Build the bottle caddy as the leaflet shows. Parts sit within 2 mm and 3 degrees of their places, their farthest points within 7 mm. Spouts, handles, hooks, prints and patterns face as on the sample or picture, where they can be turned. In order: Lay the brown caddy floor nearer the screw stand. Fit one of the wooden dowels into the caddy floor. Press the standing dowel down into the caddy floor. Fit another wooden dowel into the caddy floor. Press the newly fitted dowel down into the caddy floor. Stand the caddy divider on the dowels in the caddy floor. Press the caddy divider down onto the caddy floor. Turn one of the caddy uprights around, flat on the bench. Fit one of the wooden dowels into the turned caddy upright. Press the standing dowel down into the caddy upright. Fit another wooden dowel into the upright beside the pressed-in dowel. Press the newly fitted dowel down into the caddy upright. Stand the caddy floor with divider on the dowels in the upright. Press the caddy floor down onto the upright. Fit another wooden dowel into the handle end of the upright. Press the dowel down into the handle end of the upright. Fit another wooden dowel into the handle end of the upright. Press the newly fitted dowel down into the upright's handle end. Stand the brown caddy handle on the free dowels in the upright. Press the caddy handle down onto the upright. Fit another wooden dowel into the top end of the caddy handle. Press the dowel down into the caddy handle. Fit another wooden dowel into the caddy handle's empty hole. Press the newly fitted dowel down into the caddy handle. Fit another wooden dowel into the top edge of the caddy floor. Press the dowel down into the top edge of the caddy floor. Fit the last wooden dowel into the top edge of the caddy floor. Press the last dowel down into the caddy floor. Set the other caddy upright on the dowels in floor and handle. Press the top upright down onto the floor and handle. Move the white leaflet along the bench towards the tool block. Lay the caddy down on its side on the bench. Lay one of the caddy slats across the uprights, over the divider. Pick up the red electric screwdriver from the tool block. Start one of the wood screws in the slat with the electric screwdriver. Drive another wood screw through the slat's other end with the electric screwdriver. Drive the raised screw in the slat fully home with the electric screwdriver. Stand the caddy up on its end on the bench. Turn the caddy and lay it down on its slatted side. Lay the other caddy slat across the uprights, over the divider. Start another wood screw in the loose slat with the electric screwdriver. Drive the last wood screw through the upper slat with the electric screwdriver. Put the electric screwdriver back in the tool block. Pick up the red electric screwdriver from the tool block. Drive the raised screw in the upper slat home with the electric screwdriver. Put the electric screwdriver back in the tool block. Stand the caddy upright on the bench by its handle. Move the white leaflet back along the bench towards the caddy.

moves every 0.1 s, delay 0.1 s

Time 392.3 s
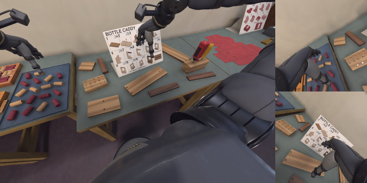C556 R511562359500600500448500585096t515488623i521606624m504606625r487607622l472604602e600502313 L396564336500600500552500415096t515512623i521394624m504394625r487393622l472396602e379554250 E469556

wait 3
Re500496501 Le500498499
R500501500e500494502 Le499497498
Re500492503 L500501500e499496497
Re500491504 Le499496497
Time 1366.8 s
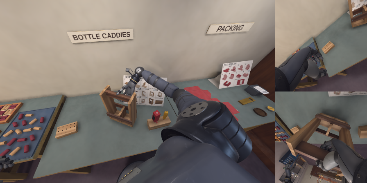C547 R470618354432500427500600500039t515523624i522577626m504577626r487575622l473577609e565599337 L366624256500600500520500402038t515480625i521426625m504427625r487426621l472424609e386554157 E460547

R502490470500495501500
R502493466501494500500
R502495465501494500500
R503496466501494501500
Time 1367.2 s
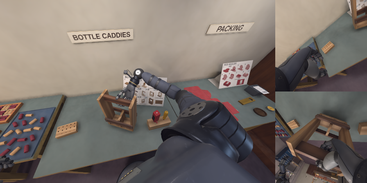C547 R471616340438501422500600501039t515523624i522577626m504577626r487575622l473577609e569600335 L366624256500600500520500402038t515480625i521426625m504427625r487426621l472424609e386554157 E460547

R503497466501494501500
R503497466501494500500
R502499467500494500500
R502500469500494501500
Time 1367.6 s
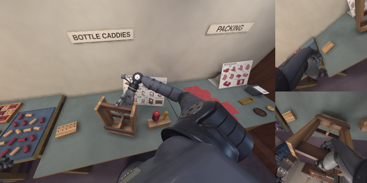C547 R472616326445501417499600502039t515523624i522577626m504577626r487575622l473577609e572602332 L366624256500600500520500402038t515480625i521426625m504427625r487426621l472424609e386554157 E460547

R501502475501496501500
R501504483501497500500
R501506490
R501506494
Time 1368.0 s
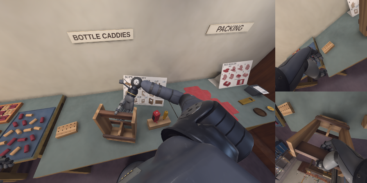C547 R472619319449502414498600503039t515523624i521577626m504577626r487575622l473576609e573603331 L366624257500600500520500402038t515480625i521426625m504427625r487426621l472424609e386554157 E460547

R501506497
R501504498r502493498l500496500
R501502499
R500500499
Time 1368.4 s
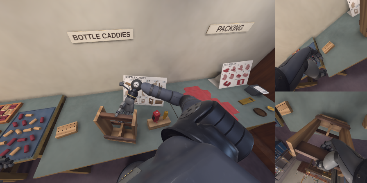C547 R472622318449502414498600503039t515523624i521577626m504577626r487575621l473576609e573604329 L366624256500600500520500402038t515480625i521426625m504427625r487426621l472424609e386554157 E460547

R500499499
hold
hold
hold
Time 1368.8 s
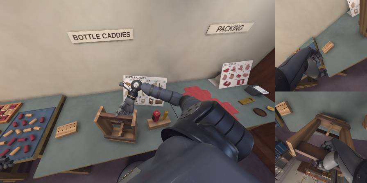C547 R472623318449502414499600503039t515523624i522577626m504577626r488575621l473576609e573604329 L366624256500600500520500402038t515480625i521426625m504427625r487426621l472424609e386554157 E460547

hold
hold
hold
R501498499
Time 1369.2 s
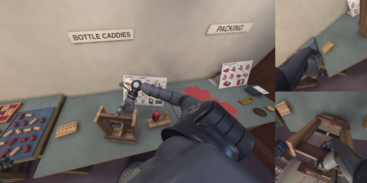C547 R472623318449502414499600503039t515523624i522577626m504577626r488575621l473576609e573604329 L366624257500600500520500402038t515480625i521426625m504427625r487426621l472424609e386554157 E460547

R501499499
R501499499
R500499499
hold
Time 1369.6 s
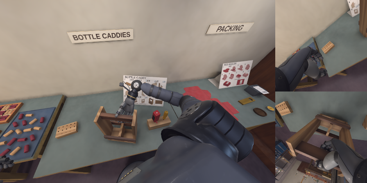C547 R472623318449502414498600503039t515523624i522576626m504576625r488575621l473576609e573604329 L366624257500600500520500402038t515480625i521426625m504427625r487426621l472424609e386554157 E460547

R501499500
Rr500495499
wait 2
R501500500501499501500
R501501500
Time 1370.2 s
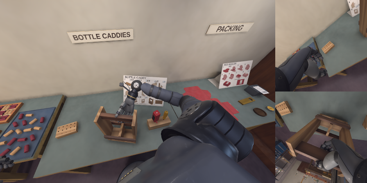C547 R472623318449502414498600503039t515522624i522576626m504576625r487574621l473575609e573604329 L366624257500600500520500402038t515480625i521426625m504427625r487426621l472424609e386554158 E460547

R501502500500500500500
R501503499
Rt499533489i499477494r501495499l500497500
hold
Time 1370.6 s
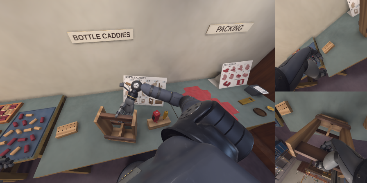C547 R472624318449501414498600503039t515520624i521574626m504573625r487572621l473573609e573605329 L366624257500600500520500402038t515480625i521426625m504427625r487426621l472424609e386554158 E460547

Rt500535488m500488496
hold
hold
R500498500500500500500
hold
hold
R501498500
R500498500500500500500
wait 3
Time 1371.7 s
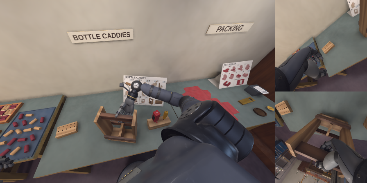C547 R472624318449501414498600502039t515520624i521574626m504574625r488572621l473573609e573605329 L366624257500600500520500402038t515480625i521426625m504427625r487426621l472424609e386554158 E460547

R500500500t499525493i500484496m501491497r500497500l500499500
Rt500507499i500495499m500497499r500499500
Rt500499500i500501500m500501500r500501500l500501500
Rt500498500i500502500m500502500r500503500l500503500
Rt500497500i500503500m500503500r500504500l500504500
Rt500496500i500504500m500504500r500505500l500506500
Rt500488500i500512500m500512500r500512500l500513500
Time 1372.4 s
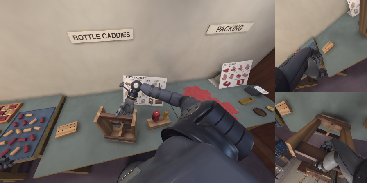C547 R472624318449501414498600502046t515517624i521577626m503577625r487576622l473577609e573605329 L366624257500600500520500402038t515480625i521426625m504427625r487426621l472424609e386554158 E460547

R501500499t500488500m500512500r500513500l500513500
Rm501508500
Rt500497500
hold
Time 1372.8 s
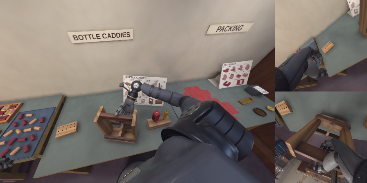C547 R472624318449501414498600502069t515505624i521588626m504589625r487589622l473589609e573605329 L366624257500600500520500402038t515480625i521426625m504427625r487426621l472424609e386554158 E460547

Rl499502499
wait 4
R500501501501500500500
R500501502
hold
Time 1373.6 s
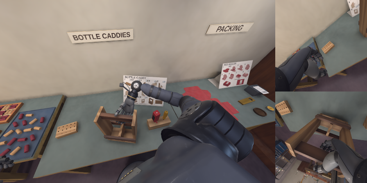C547 R472624318449502414498600503069t515505624i521588626m504589625r487589622l473588610e573605329 L366624257500600500520500402038t515480625i521426625m504427625r487426621l472424609e386554158 E460547

hold
hold
R501502502 L497500495
R503504505 L494500489
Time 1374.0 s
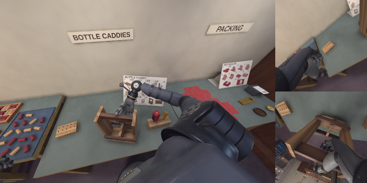C547 R472625319449502414498600503069t515505624i521588626m504589625r487589622l473588610e573605329 L365624256500600500520500402038t515480625i521426625m504427625r487426621l472424609e386554157 E460547

R507504510501499500500 L488500480
R510503516t500504500i500497500m500496500r500496500l499499500 L483499472
R512502523503499500500t500512500i500489500m500488500r500488500l499491500 L478499465
R515502529506499500500m500488500r500488500 L476500462
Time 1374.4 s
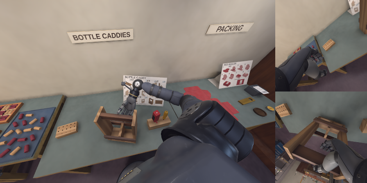C547 R476626326450503413498600505061t515509625i521585626m504584625r487585622l473584611e574603331 L359623245500600500520500402038t515480625i521426625m504427625r487426621l472424609e391552151 E460547

R518500537510498499500t500511500i500489500m500488500r500488500 L477500463
R519498543514497499500t500510500i500490500r500495500l500494499 L481500467
R519495547516497498500t500508500i500494500m500495500r500495500l500498499 L486500477
R519494548516498498500t500503500i500495500m500496500r500496500l500497500 L491500486
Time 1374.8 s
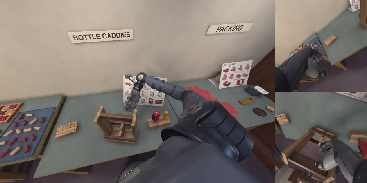C547 R484626343454520414499597524035t515522625i521571626m504572625r487574622l473575609e575596335 L350623231500600501520501402038t515480625i521426625m504427625r487426621l472424609e396551145 E460547

R519493548516499498500m500499500r500496500l500497500 L496500493
R518493547517499497500t500505499i500495499m500498500 L499500498
R519492547517499496500t500502500i500499500
R519492547516499495500t500501500i500501500
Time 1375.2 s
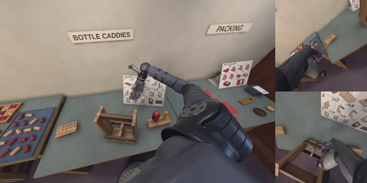C547 R492624364457543421502589546028t515526624i521567625m504570625r487570622l473572609e576589340 L349623230500600500520500402038t515480625i521426625m504427625r487426621l472424609e396551145 E460547

R520492547516499495500i500502500
R520493546516498494500
R520493546516497494500
R519493546516497493500
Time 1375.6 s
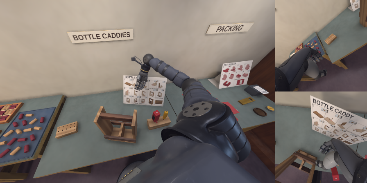C547 R501621385463563432507575566030t515525624i521569625m504569625r487570622l473572609e574583344 L349623230500600500520500402038t515480625i521426625m504427625r487426621l472424609e396551145 E460547

R518495546516496493500
R517497546516495492500
R516501547515495491500
R515504547515495491500
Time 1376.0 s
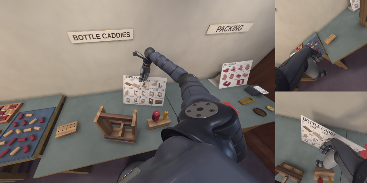C547 R510621405476581446510557581030t515525624i521569625m504569625r487570622l473572609e568579348 L349623230500600500520500402038t515480625i521426625m504427625r487426621l472424609e396551145 E460547

R514508547515495491500
R512511546515495491500
R510512542513495491500
R509511535511496492500
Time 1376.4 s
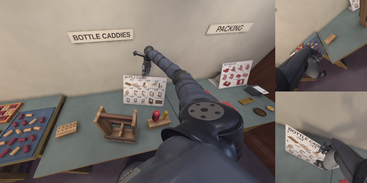C547 R516625425491592462510539592030t515525624i521569625m504569625r487570622l473572609e558577351 L349623230500600500520500402038t515480625i521426625m504427625r487426621l472424609e396550145 E460547

R505508525508497495500
R503505515506498497500
R501503506
hold
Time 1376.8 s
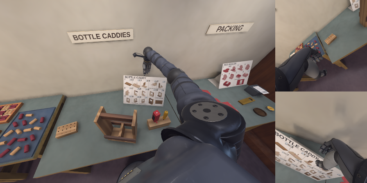C547 R519627433497595469509531595030t515525624i521569625m504569625r487570622l473572609e554576352 L349624230500600500520500402038t515480625i521426625m504427625r487426621l472424609e396550145 E460547

hold
hold
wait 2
R501502500
R503506499
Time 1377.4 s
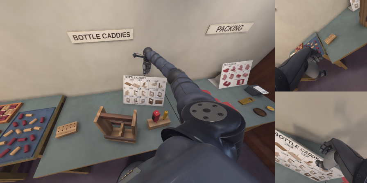C547 R518628433497595470509530595030t515525624i521569625m504569625r487570622l473572609e554576352 L349623230500600500520500402038t515480625i521426625m504427625r487426621l472424609e396550145 E460547

R504511497499500500500
R503515495
R501518494
R500518494
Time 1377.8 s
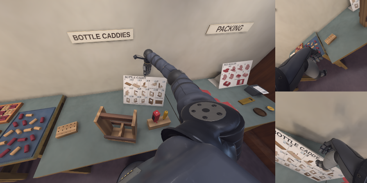C547 R519633431497595469509531595030t515525624i521569625m504569625r487570622l473572609e556579351 L349623230500600500520500402038t515480625i521426625m504427625r487426621l472424609e396550145 E460547

R500515495
R500510496
R500505498
hold
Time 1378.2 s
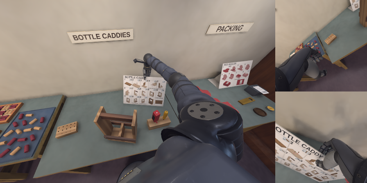C547 R519638430497595469509531595030t515525624i521569625m504569625r487570622l473572609e557581350 L349623230500600500520500402038t515480625i521426625m504427625r487426621l472424609e396551145 E460547

hold
Rt500504500i500496500m500496500r500496500l500496500
Rt500505500m500495500r500495500l500495500
Rt500505500i500495500m500495500r500495500l500495500
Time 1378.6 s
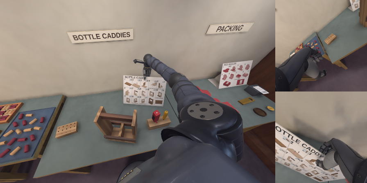C547 R519639430497595469509531595024t515527624i521566625m504566625r487567622l473569609e557581350 L349623230500600500520500402038t515480625i521426625m504427625r487426621l472424609e396550145 E460547

Rt500505500i500495500m500495500r500495500l500495500
Rt500504500i500495500m500495500r500495500l500495500
Rt500504500i500495500m500495500r500495500l500495500
Rt500504500i500495500m500495500r500495500l500495500
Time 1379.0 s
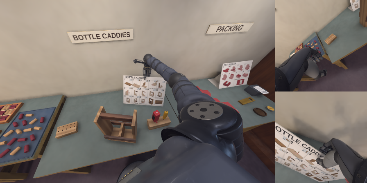C547 R519639430497595469509531595013t515533624i521561625m504560625r487561622l473563609e556581350 L349623230500600500520500402038t515480625i521426625m504427625r487426621l472424609e396551145 E460547

Rt500504500i500495500m500495500r500495500l500495500
Rt500505500i500495500m500495500r500495500l500495500
Rt500505500i500495500m500495500r500495500l500495500
Rt500505500i500495500m500495500r500495500l500495500
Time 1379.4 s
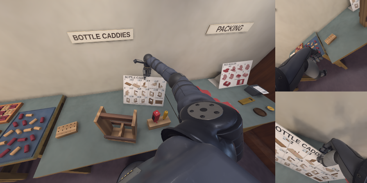C547 R519639430497595469509531595002t515538625i521555626m504554626r487555622l473557610e556581350 L349623230500600500520500402038t515480625i521426625m504427625r487426621l472424609e396550145 E460547

Rt500502500m500499500r500495500l500495500
Rt501508497i499496498m500499499r500498499l500499499
Rt502517493i499494496m500497497r501497499l501498499
Rt502522491i499492496m500495497r501496498
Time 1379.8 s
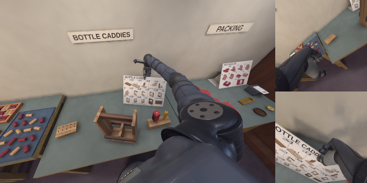C547 R519639430497595469508531595000t515539624i521553625m504553625r487553622l472555609e556581350 L349623230500600500520500402038t515480625i521426625m504427625r487426621l472424609e396551145 E460547

Rt502520492r501497498l501499500
Ri500490497r500496498
Rl501498499
Ri499490496r500497499
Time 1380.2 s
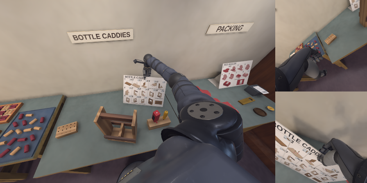C547 R519639430497595469508531595000t515540624i522552626m504553625r487553622l473554609e556581350 L349623230500600500520500402038t515480625i521426625m504427625r487426621l472424609e396550145 E460547

hold
R500498498
R499497495r501496499l500499500
R499495490501501499500
R499493486502501499500e520498496
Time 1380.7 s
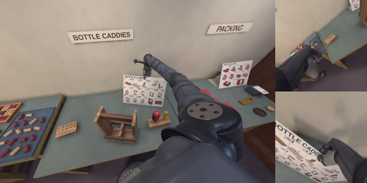C547 R519638428497595469508531595000t515540624i521553625m504553625r487552622l472554609e559582349 L349623230500600500520500402038t515480625i521426625m504427625r487426621l472424609e396550145 E460547

R499491482502500500500
R499490479502500500500
R498490478502500500500
R498490478502500500500
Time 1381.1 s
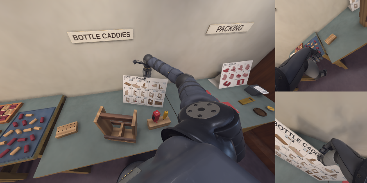C547 R519634420498596473509528596000t515540624i521553625m504553625r487552622l472553609e569581346 L349623230500600500520500402038t515480625i521426625m504427625r487426621l472424609e396550145 E460547

R498489480502500500500
R498486483
R499483487501500500500
R499480492
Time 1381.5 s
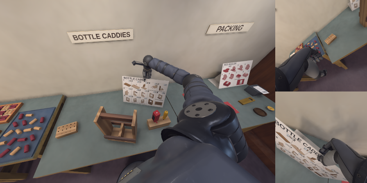C547 R518630413498597475509525596000t515540624i521553625m504552625r487551622l472553609e576579344 L349623230500600500520500402038t515480625i521426625m504427625r487426621l472424609e396550145 E460547

R500480496
R500482499
R500487500
R500492500
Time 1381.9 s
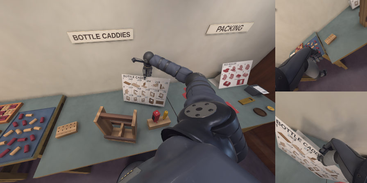C547 R518622411497597476509524597000t516540624i521553625m504552625r488550622l472553609e577577345 L349623230500600500520500402038t515480625i521426625m504427625r487426621l472424609e396551145 E460547

R500495500
hold
hold
Rt500519492m500497499l500499500
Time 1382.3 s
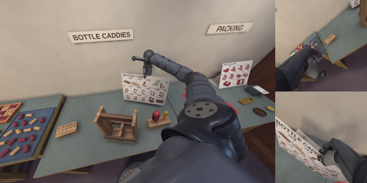C547 R518621411498597476509524597000t516540624i521553625m504552625r488550622l472553609e577576345 L349623230500600500520500402038t515480625i521426625m504427625r487426621l472424609e396550145 E460547

hold
hold
R496499498
R491499495500498500500
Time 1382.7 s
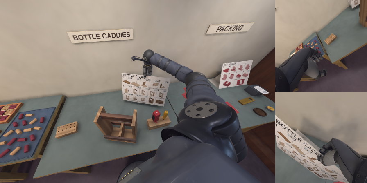C547 R518621411498597476509524597000t515540624i521553625m504552625r488550622l472552609e576576345 L349623230500600500520500402038t515480625i521426625m504427625r487426621l472424609e396551145 E460547

R482499491500497500500
R474499488500496500500
R467499484500494500500
R462499481500493500500
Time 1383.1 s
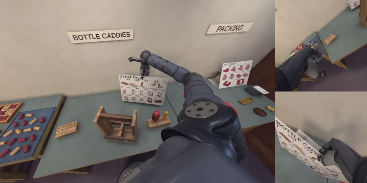C547 R509621407499597476504524597000t515540624i521553625m504552625r488550622l472552609e572579346 L349623230500600500520500402038t515480625i521426625m504427625r487426621l472424609e396551145 E460547

R460499481500493500500
R460499481499493500500
R461499481499493500500
R461499481500493501500e476505504
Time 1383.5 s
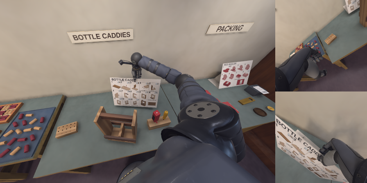C547 R492621399501597475494525597000t515540624i521553625m504552625r488550622l472552609e561583348 L349623230500600500520500402038t515480625i521426625m504427625r487426621l472424609e396551145 E460547

R460498481500494501500e475504504
R460498481500494500500e472504503
R460498481500493500500e471504502
R460498480500493501500
